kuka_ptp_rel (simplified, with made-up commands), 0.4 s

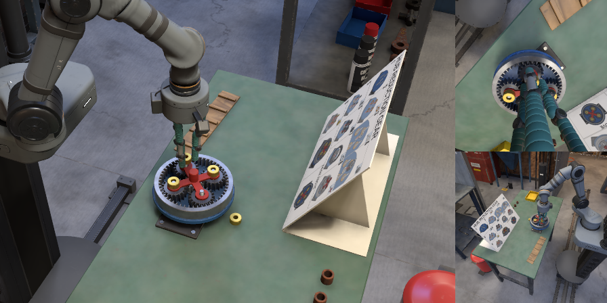R joints 42 -72 16 118 -15 54 -163, 441 44 103, 0 -1 -100, 2 100 -1, 26. Torso joints 752. Base. Camera 858 -919 1135, -22 68 -70, 94 34 3

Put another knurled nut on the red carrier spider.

PTP_REL {A1 3.00, A2 -2.68, A3 1.71, A4 -0.93, A5 1.06, A6 -1.03, A7 11.58}
GRIP(20.3)
SET_torso({t1 -0.9})
